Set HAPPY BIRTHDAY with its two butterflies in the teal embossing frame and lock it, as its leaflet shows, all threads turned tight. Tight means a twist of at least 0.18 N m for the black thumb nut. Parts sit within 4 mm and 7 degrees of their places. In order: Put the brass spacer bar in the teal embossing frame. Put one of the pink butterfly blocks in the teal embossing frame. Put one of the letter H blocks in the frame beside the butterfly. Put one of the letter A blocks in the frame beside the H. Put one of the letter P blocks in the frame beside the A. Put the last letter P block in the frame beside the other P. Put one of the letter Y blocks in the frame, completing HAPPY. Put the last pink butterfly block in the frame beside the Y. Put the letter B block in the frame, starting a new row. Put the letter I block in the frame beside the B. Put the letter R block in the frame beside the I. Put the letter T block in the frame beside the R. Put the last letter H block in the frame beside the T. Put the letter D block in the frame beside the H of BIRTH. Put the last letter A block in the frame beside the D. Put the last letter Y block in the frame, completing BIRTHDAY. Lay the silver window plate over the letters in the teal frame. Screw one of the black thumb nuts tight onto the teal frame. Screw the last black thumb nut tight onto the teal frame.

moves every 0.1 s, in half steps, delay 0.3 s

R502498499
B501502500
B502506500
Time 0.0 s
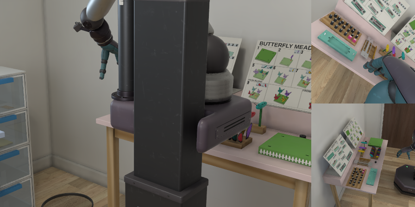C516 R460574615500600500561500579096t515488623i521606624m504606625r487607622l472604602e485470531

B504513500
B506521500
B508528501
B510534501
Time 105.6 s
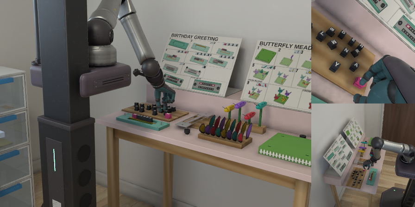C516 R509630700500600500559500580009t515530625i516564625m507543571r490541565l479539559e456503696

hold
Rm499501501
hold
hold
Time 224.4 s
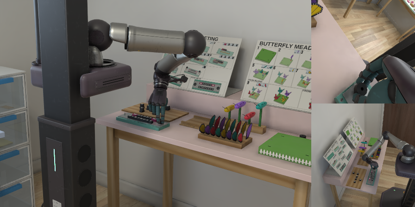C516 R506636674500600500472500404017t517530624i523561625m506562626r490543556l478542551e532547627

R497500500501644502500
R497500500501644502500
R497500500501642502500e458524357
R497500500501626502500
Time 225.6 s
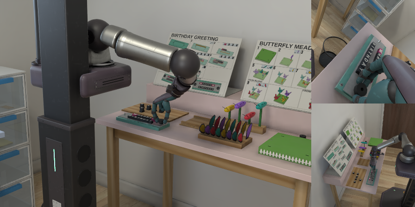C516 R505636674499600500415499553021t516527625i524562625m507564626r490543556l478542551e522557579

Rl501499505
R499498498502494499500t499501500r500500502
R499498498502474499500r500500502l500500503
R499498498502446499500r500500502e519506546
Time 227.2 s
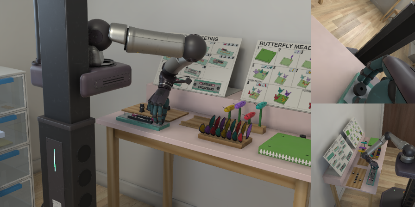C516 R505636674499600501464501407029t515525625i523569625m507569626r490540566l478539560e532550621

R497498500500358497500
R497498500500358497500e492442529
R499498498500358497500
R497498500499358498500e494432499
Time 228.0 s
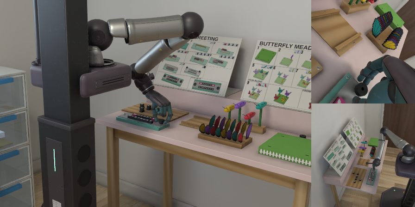C516 R506636674500600500596500472029t515525625i523569625m507569626r490540566l478539560e530531636

R496498498502358499500e488422427
R496498498502358499500
R498498497502358499500e488448397
R498498494500360500500
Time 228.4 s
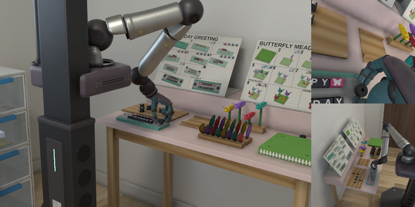C516 R506636675500600501591500541029t515525625i523569625m507569626r490540566l478539560e529517631

R501500492500366500500
R503500490500374500500
R509502488499380498500e497618318
R513500490500380497500t499500499e495642349
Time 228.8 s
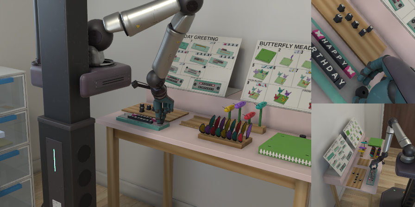C516 R504636675500600501522499598029t515525625i523569625m507569626r490540566l478539560e527507617

R512496496502376499500
R507494500503370500500
R504496502501364502500
R502496503501360502500
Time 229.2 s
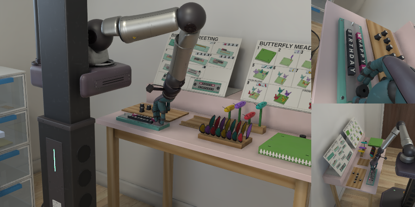C516 R505637674501600500452501588029t515525624i523569625m507569626r490540566l478539560e526521590

R501496504500372503500t500504500i500495500m500494499
R501496504498394501500e521520599
R500496503498428501500i500495500m500495500
Rt500499500i500495500m500495500
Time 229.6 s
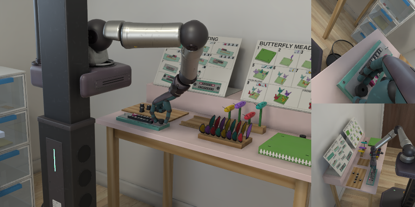C516 R505636673501600501404501528029t515525624i523568625m507569626r490540566l478539560e529535593

Ri500495500m500501500
R498498501500500500500i500495500
R501500502500516500500t500502500i500499499m500498499
R500500500500536500500t500506499i499497499m500495499r500500499l501500499
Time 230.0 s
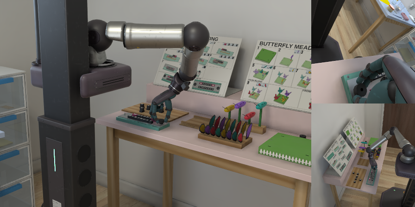C516 R505636674500600501401500488021t515526624i524562626m507563626r490540566l478539560e532538606

R500500500500568500500r500500497l501500497
R498498501500602500500t501505499m499495499
R500498500500626500500t501506499i499496499r500500497l500500497e472476396
R500498500501640502500t501508498i499495498m499495498r500500497
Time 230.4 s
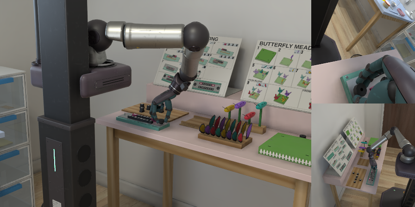C516 R505636674500600501400500495020t515527624i524561625m507563625r490540565l479539560e532538604

R499500498501640502500t501509498m500494498l501500498
R499500498501634502500t501510498i499494498r500500497l501501498
R497500500501626502500t501511497m500493497l501501498
R496498501501622502500r500501497l500500498e502366626
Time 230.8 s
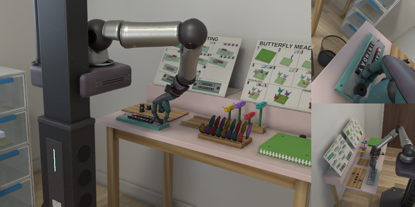C516 R505636674500600500423500564018t515528624i523561625m506562625r490540561l479539556e528534590

R496498501501620502500l500500498
R500498500500626500500t503512497m500494498
R500498497499634498500
R500498497498640497500i500498499r499501499l500501499e508514631
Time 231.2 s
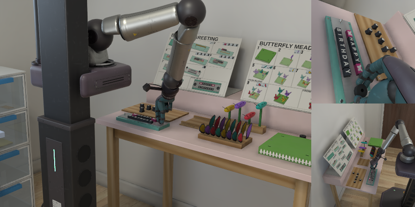C516 R505636675498600501485499599018t513527624i523559625m506561625r490541558l479540553e527516594

R499500496496644498500
R498500494494644499500e514568592
R495500494496644501500t504514497r500502499l500501499
R494500495496644501500e510584567
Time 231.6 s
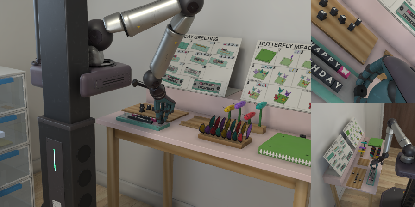C516 R506636675499600502558499581018t513527624i523558625m506561625r490542557l479541552e527508619

R495500496496644501500e508588551
R493500498496644501500
R494500499498644501500e506586521
R493500500498644501500
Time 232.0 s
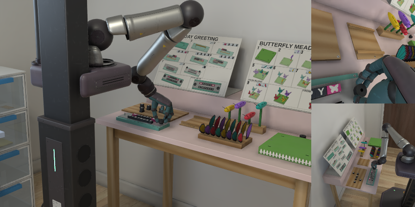C516 R506636674499600502599500512017t515528624i524560625m506562625r490543556l478542551e529520632

R493500500500644503500t501511497i499495499e506576491
R494500499500646503500
R496500501500646503500e505568464
R496500501500644503500
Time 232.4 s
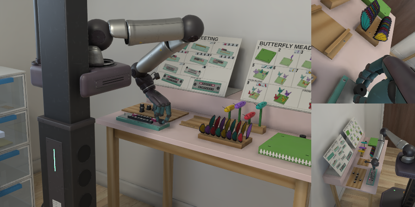C516 R506636674501600501582500443017t515529624i524560625m506562625r490543556l478542551e531533636

R496500501500644503500
R496500501500644503500e503554423
R496500501501644502500
R498500501501644502500
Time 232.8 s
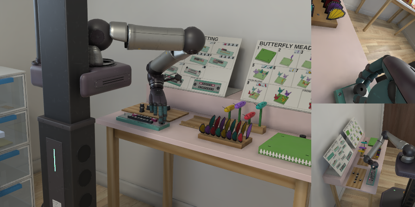C516 R506636674501600501502501400017t515529624i524560626m506562625r490543556l478542551e532544631

R498500501501642502500e490538383
R498500501501644502500t500508498i499495498
R498500501501644502500
R500500500501644502500t500509497e461528357
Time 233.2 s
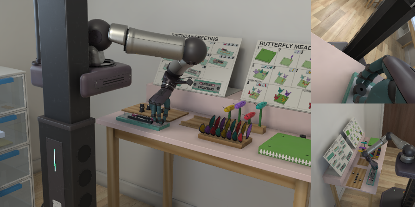C516 R506636674500600500435500424017t516529624i524560626m506562625r490543556l478542551e532552617

R500500500501642502500
R499500498501626502500
R499498498501602502500t500509498
R499498498500568500500t500504499i500498500m500497499e468502434
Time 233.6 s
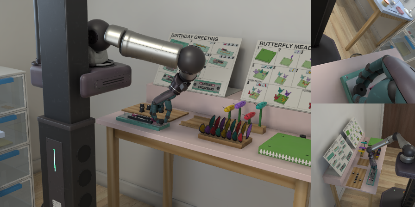C516 R505636674500600500400500507018t516528624i524560625m506562625r490543556l478542551e528557595

R499500498500538500500t501500500i500501500m500501500
Rt501498500i500503500m500502500
Rt501496500i500505500m500504500
hold
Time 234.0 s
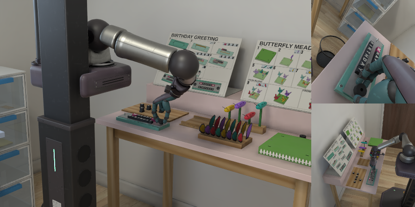C516 R505636674499600501418499557018t515528624i524560625m506562625r490543556l478542551e521558578

Rt500499500
Rt500501500i500504500m500503500r500498504l500498504
Rr500499503l500499503
R497498500500492500500r500498506l501498506
